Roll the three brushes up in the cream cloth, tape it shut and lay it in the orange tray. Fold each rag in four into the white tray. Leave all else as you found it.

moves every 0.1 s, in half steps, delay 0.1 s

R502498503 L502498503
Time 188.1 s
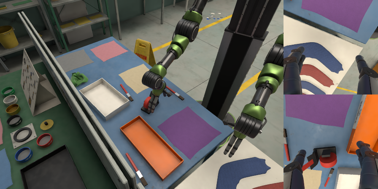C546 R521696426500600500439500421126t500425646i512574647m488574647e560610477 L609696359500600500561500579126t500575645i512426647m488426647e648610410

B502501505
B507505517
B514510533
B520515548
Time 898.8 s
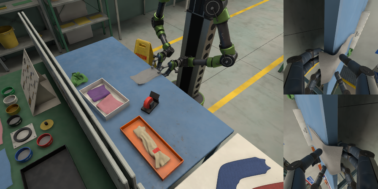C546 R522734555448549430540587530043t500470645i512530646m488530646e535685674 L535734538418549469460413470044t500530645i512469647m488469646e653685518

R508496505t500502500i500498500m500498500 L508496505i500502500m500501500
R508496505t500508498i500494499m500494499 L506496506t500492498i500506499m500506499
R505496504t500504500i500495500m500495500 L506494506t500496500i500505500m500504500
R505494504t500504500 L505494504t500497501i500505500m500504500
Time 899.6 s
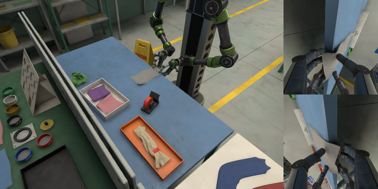C546 R524732557448549430540587530026t500478645i512521646m488522646e531684674 L537732539418549469460413470027t500522645i512479646m488478646e652684514

R504496502t500505500i500495500m500496500 L504496502t500496500i500504500
R504494502t500505500i500495500m500495500 L504496502t500496500i500504500m500504500
Rt500505500 L504494502t500496500i500504500m500507500
R504496502t500505500i500495500m500495500 L504494502t500496500i500505500
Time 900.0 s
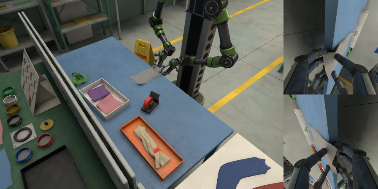C546 R524731557448549430540587530016t500483646i512516646m488517646e530684674 L537731539418549469460413470018t500517645i512483646m488481646e651684513

R504496502t500505500i500495500m500495500 L504494502t500496500m500504500
R504496502t500505500i500495500m500495500 Lt500496500i500505500m500504500
R502496503t500505500i500495500m500495500 L502496503t500495500i500505500m500504500
Rt500505500i500495500m500495500 Lt500495500i500506500
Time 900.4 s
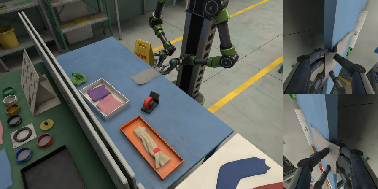C546 R525731557448549430540587530005t500489646i512511647m488511647e529684674 L538731540418549469460413470011t500514646i512486647m488487646e651684512

R501498502t500505500i500495500m500495500 L501498502t500494500i500507499m500504500
Rt500506500i500495500m500495500 Lt500499499i500509498m500505500
Rt500507500i500494500m500494500 Lt500499499i500505498
Rt500502499i500493499m500493499 Lm500505500
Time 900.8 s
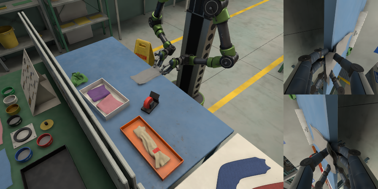C546 R525731558448549430540587530000t500492647i512508648m488508648e529684674 L538730540418549469460413470008t500514647i512486649m488491647e651684512

Ri500492498m500492498 Lm500505500
R501498502t500511495i500491496m500492496 Lm500505500
Rt500519492i500488494m500489495 Lm500506499
Rt500525488i500484491m500485492 Lt500494498i500507497m500503498
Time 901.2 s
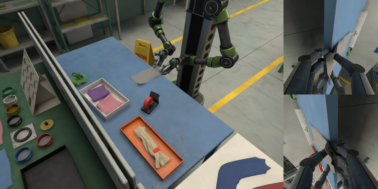C546 R525730558448549430540587530000t500491647i512506648m488506648e529684674 L538730540418549469460413470007t500514646i512486648m488495647e651684512

R500500500 Lt500488495i500512495m500507496
Lt500482492i500517493m500511494
Lt500481491i500518492m500512494
Li500512495
hold
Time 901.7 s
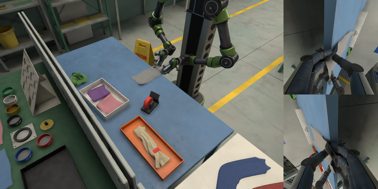C546 R525730558448549430540587530000t500493647i512507648m488506648e529684674 L538730540418549469460413470000t500509644i512494645m488497646e651684512

Lt500486493i500509496
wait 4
Lt500487494i500507497m500510496
L502502499t500493497i500502499m500503498
Lt500502500i500494501m500493500
L499504498t500505501i500492502m500490501
L499504498501500502500t500509501i500489501m500487501
L497504499i500492501
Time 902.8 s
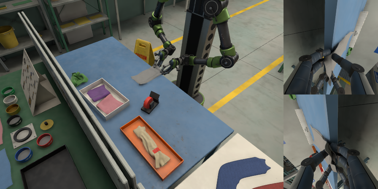C546 R525730558448549430540587530000t500493647i512507648m488506648e529684674 L538731540418549469460413470004t500511645i512490646m488491646e651684512

Lt500507500i500493500m500491500
L496504498t500503500i500497500m500496500
Lt500504500i500496500m500496500
L498504497
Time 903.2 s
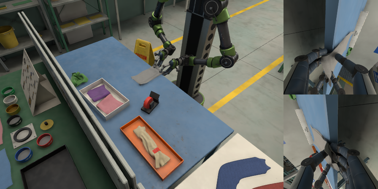C546 R525730558448549430540587530000t500493647i512507648m488506648e529684674 L537732539418548469460413470020t500519645i512482647m488482646e651684513

L499504498t500505500i500495500m500495500
L499504498
L497504499t500505500i500495500m500493500
L496504498i500496500m500494500
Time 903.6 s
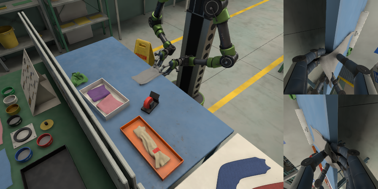C546 R525730558448549430540587530000t500493647i512507648m488506648e529684674 L537732539418548469460413470029t500524645i512478647m488478646e652684514

L496504498t500505500i500494500m500492500
L498504497i500496500m500495500
L496504498t500505500i500495500m500496500
L496504498
